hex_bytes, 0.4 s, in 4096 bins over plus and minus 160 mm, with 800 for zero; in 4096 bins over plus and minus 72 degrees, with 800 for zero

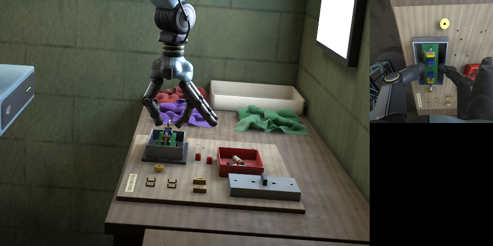R -12 423 1626, 1 100 -1, 100 -2 -9, 31, tips 0 -28 175, 30 120 161, 0 26 178, -30 121 160. Camera 1326, 2 26 97, 100 -7 0

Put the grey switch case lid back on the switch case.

56DADB6EC813800A3ACB08008008008007DF81E800800800800800800
